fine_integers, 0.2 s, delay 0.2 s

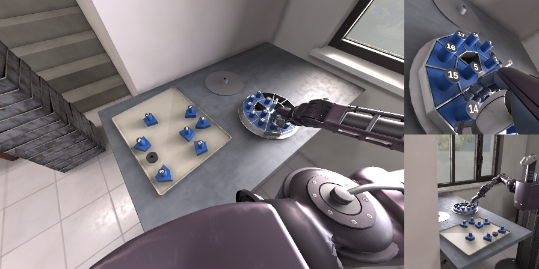R 328 -427 56, -2 0 -100, 93 -36 -2, 30, tips 13 18 105, 20 60 105, 5 60 105, -8 35 51, -18 34 46. Base. Head -20 57. Camera 115 -27 512, 51 -18 -84, -34 -94 0
32832,-42746,5575,-25813,-17702,307,2969,1280,1762,10496,2000,5966,10519,540,6015,10544,-798,3509,5135,-1790,3368,4607,0,0,0,-3497,10016

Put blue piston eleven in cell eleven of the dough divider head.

32883,-42662,6748,-25812,-17706,303,3035,1291,1714,10495,2001,6066,10519,544,6031,10541,-796,3405,5450,-1808,3365,4833,-1,8,2,-3493,10016
